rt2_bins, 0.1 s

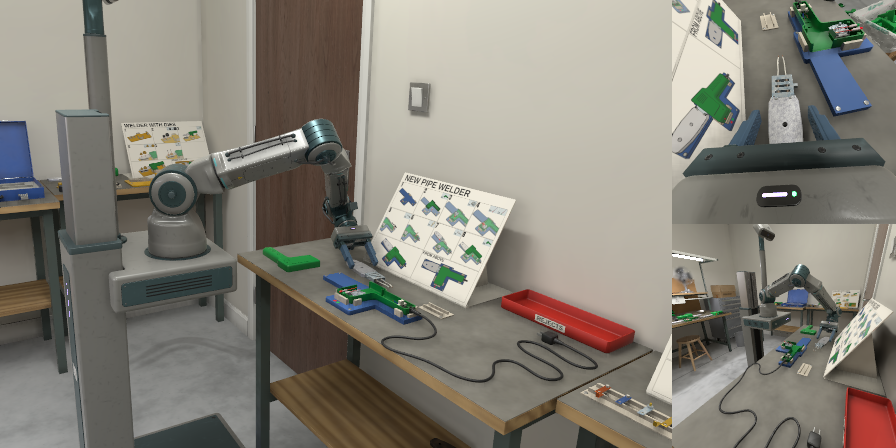R 563 -122 29, -10 -81 -58, -99 11 1, 68. Base. Camera -381 -1398 575, 53 80 -26, 84 -54 4

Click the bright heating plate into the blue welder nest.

0 129 128 126 128 128 128 98 128 128 128
